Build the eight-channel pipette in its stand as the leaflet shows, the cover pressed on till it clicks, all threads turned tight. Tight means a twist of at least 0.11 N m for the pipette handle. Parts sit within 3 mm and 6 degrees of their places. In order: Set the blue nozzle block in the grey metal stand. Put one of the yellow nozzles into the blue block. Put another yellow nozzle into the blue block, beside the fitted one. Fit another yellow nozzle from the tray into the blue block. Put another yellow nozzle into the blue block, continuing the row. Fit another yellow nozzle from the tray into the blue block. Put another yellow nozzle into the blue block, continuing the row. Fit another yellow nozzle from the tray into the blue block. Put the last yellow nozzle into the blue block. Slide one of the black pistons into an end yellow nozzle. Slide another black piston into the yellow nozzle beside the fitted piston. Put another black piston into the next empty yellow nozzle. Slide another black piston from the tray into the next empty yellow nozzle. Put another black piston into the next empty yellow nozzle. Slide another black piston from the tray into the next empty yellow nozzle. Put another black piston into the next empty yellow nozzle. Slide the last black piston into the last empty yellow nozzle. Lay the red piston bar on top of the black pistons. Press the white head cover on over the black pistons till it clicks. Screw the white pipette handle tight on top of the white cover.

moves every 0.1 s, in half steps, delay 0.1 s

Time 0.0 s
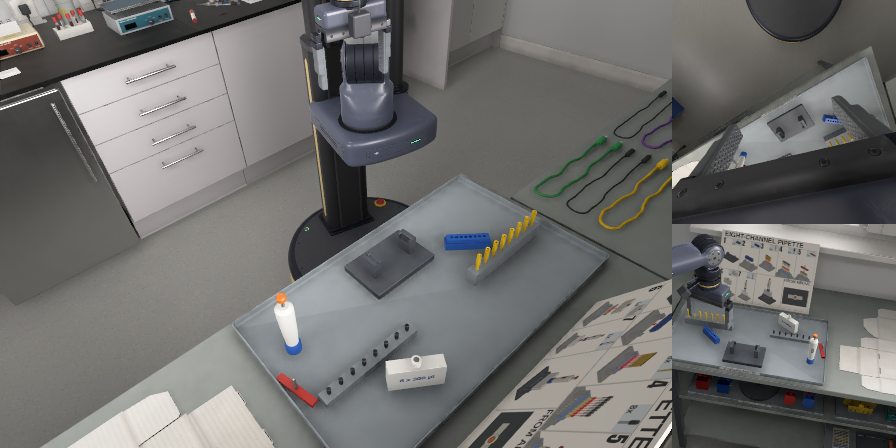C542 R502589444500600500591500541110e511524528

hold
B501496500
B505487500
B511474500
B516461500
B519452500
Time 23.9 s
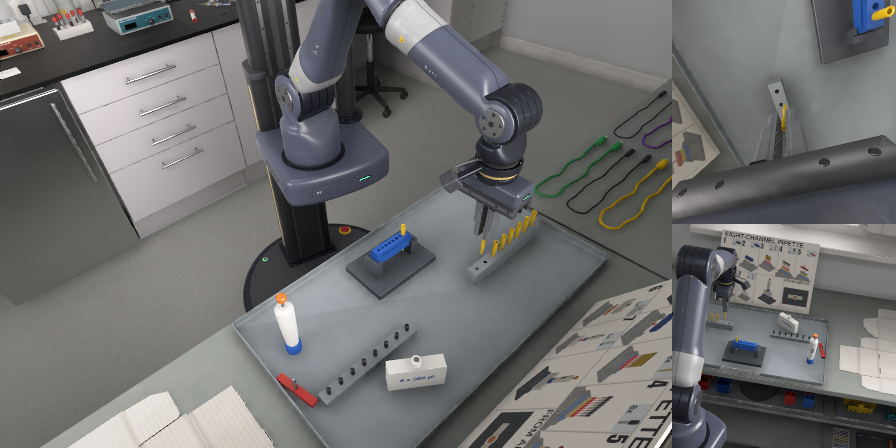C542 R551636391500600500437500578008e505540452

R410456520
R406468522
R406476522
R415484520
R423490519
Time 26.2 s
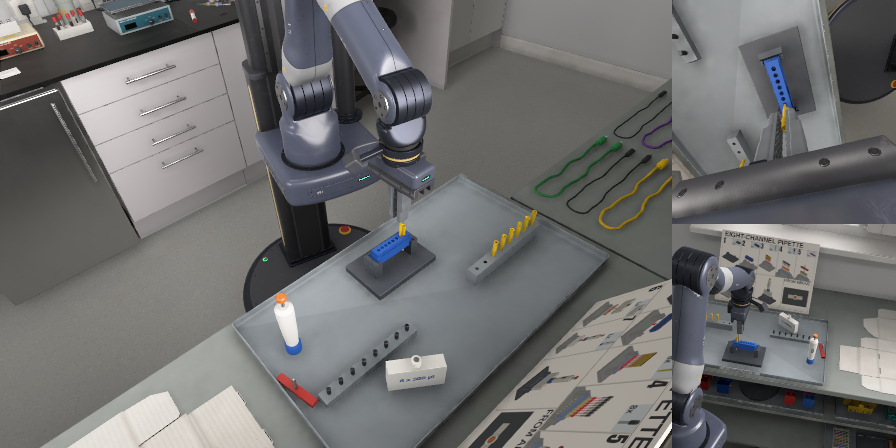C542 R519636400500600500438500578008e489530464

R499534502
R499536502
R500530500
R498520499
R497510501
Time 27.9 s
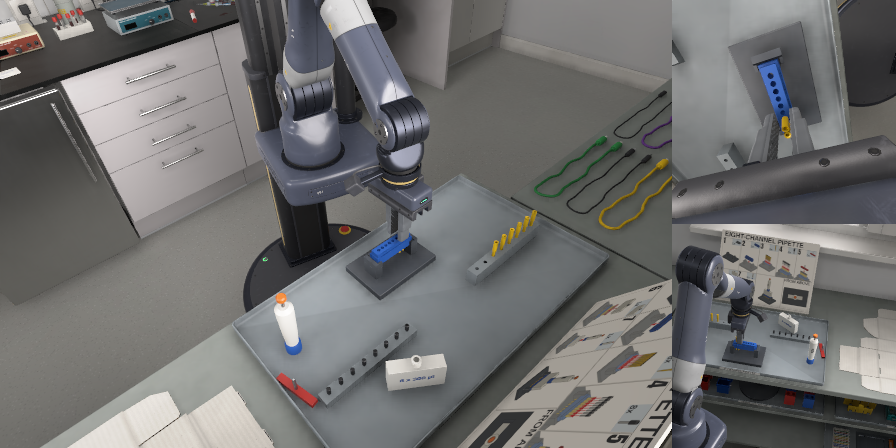C542 R519647400500600500438500578017e491533458

R524466497
R549468491
R575478487
R595492483
R603502482
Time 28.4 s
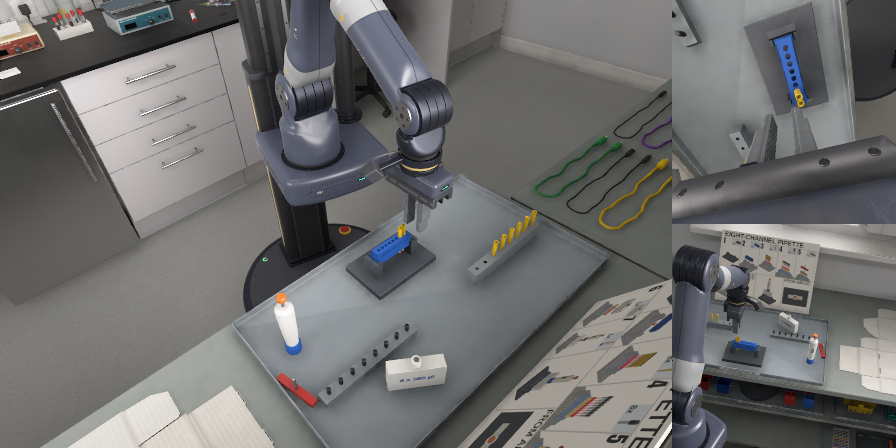C542 R529640399499600500438500578021e494533459

R600506482499498497500
R592510484
R583516487
R562520490
R543520493
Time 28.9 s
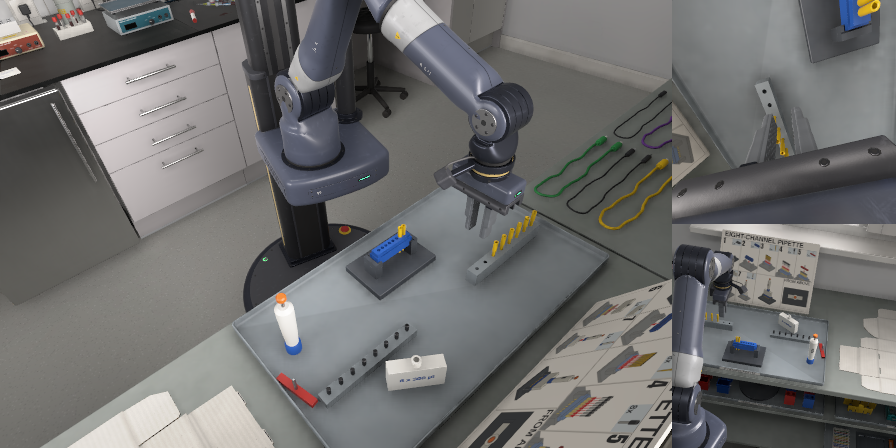C542 R556642394500600500437500578021e509542451

R522518495
R506516499
hold
R499500502500500500500
hold
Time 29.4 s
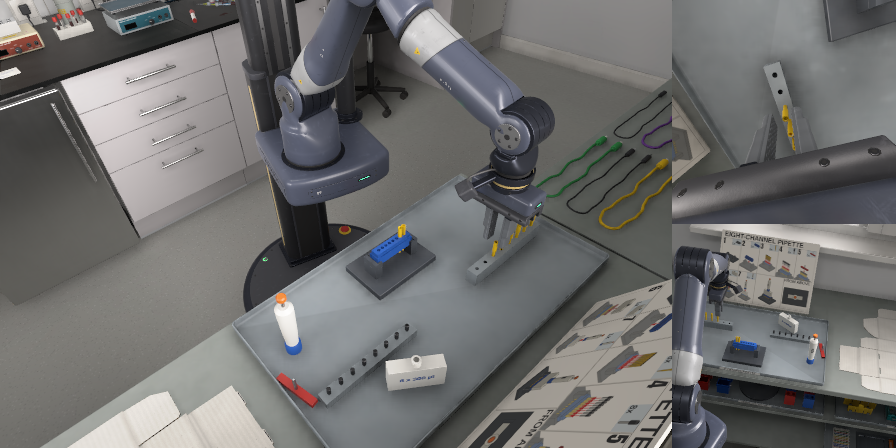C542 R562647393500600500437500578021e514546448

hold
R497498501
hold
R497502501
R497514501
R497528501
R497526501
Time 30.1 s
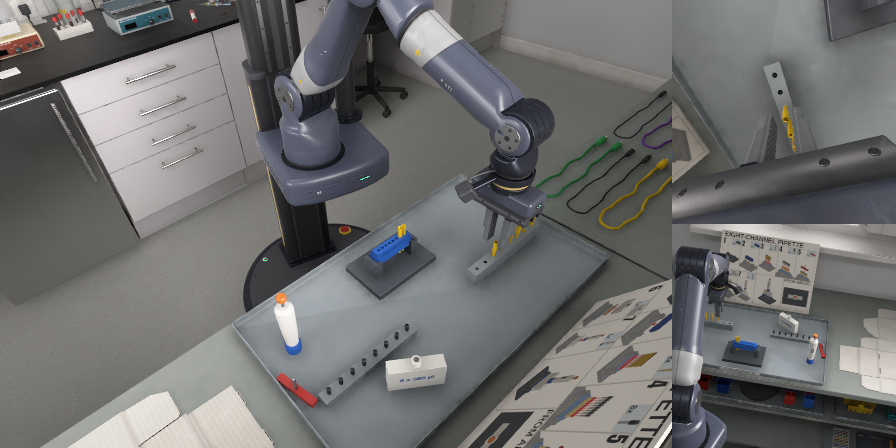C542 R562648393500600500437500578021e514547448

R497516501
R497506501
hold
hold
R499498502500500500487
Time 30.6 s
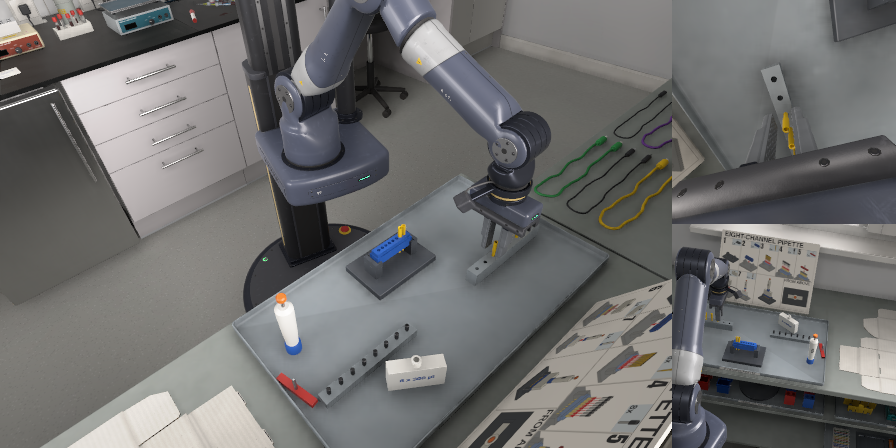C542 R562653393500600500437500578021e515548447

hold
hold
hold
hold
R497498501498500499497
hold
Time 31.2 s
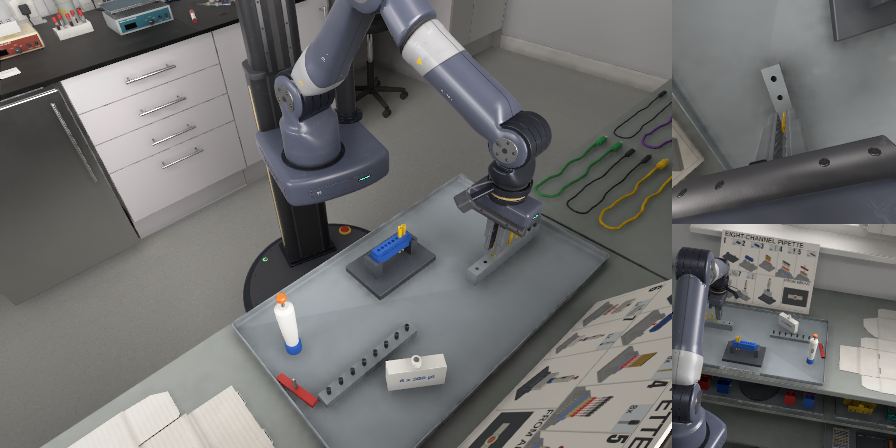C542 R562652393500600500437500578008e515548447

R499498502500500500500
hold
hold
R497486501
R497470501
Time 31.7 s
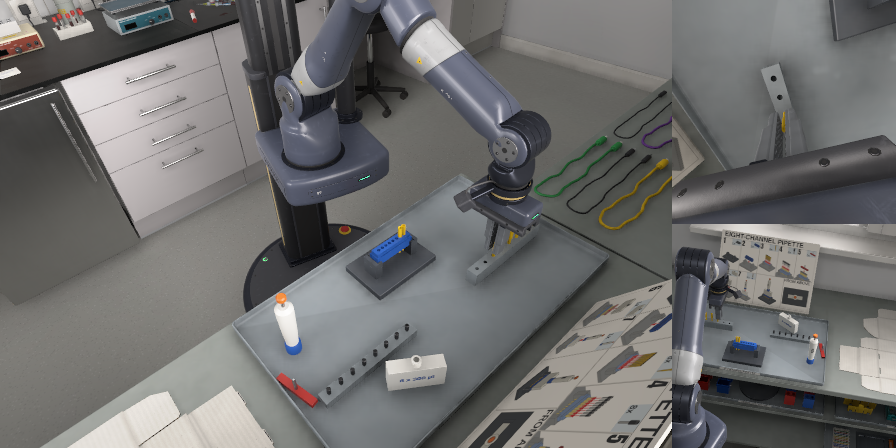C542 R562652393500600500437500578008e515548447

R494448501
R489434502
R462430503
R431436507
R408446509
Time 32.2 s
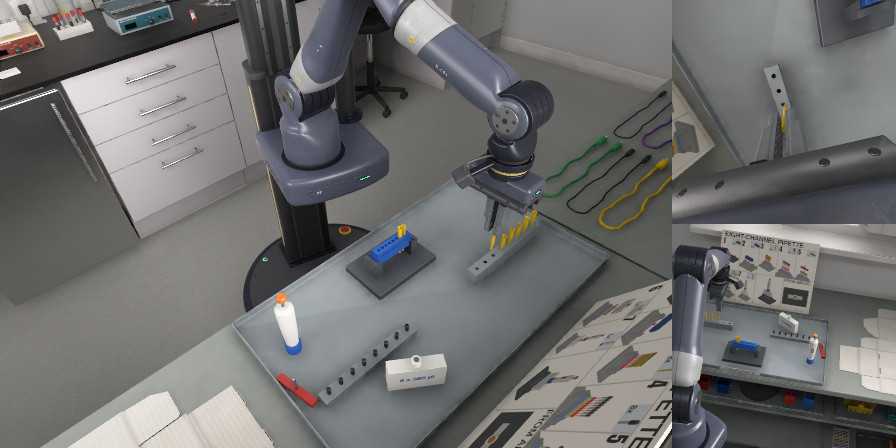C542 R559639393500600500437500578008e510542451

R400460510
R395470510
R395476510
R402484510502502501500
R413492508
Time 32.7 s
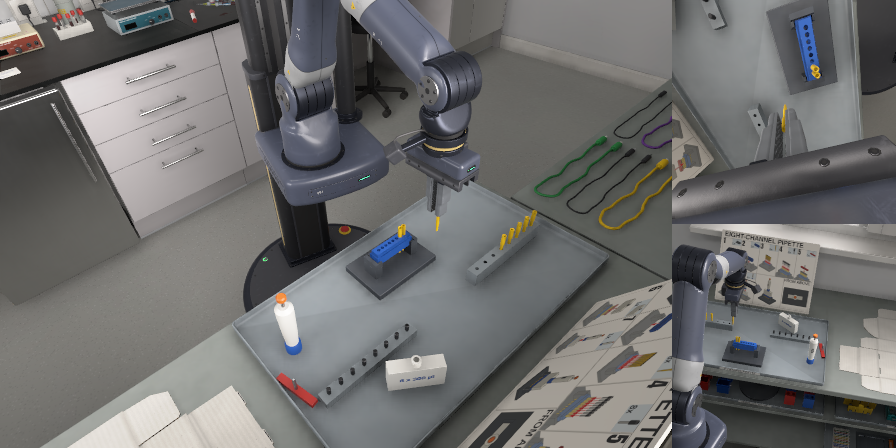C542 R532628396501600500437501578008e493532461

R429498506
R448504506
R469510503
R487512501
R496508502
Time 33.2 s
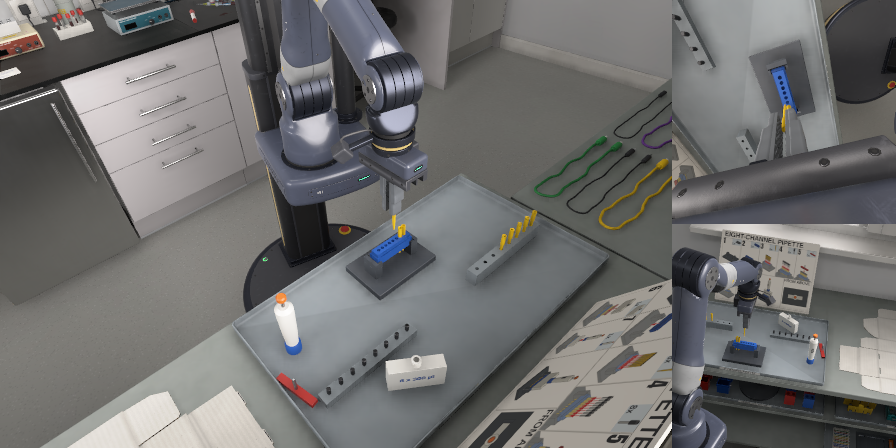C542 R515628397500600500438500578008e486529465

R497502501
hold
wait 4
R500500500
hold
hold
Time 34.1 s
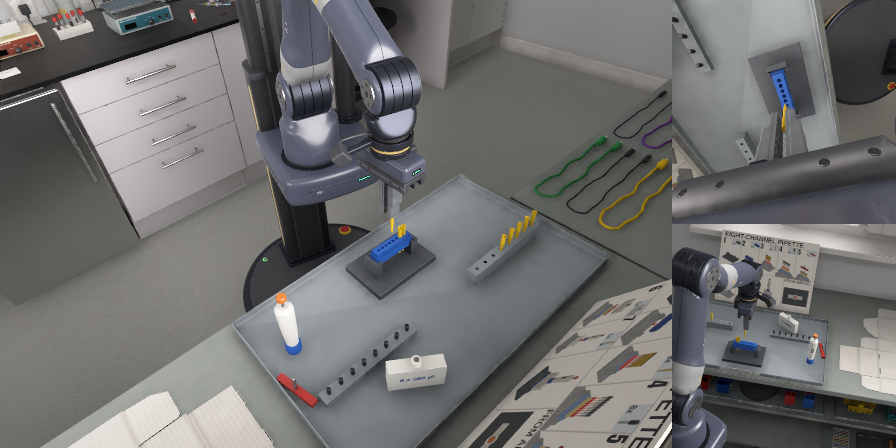C542 R515630397500600500438500578008e486529465

hold
R508508510
R515518517498500499500
R513522513
R504522505
R499522502
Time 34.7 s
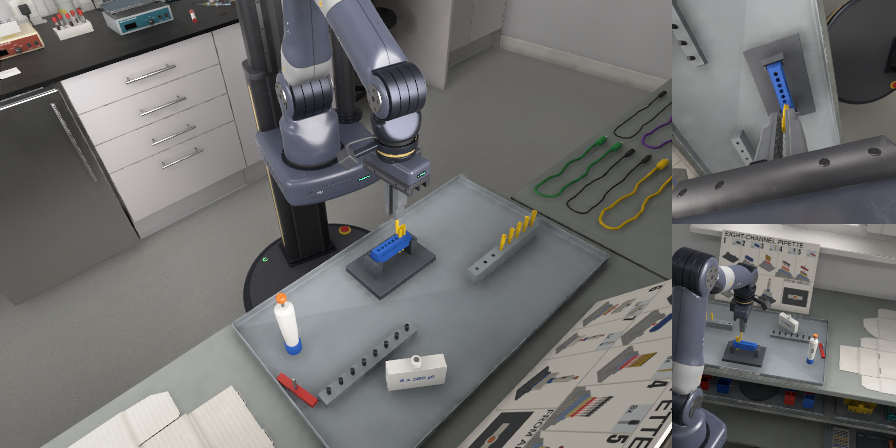C542 R517633399500600500438500578008e487529465

R498518499
R497522501
R499528502
R499534502
R500536500
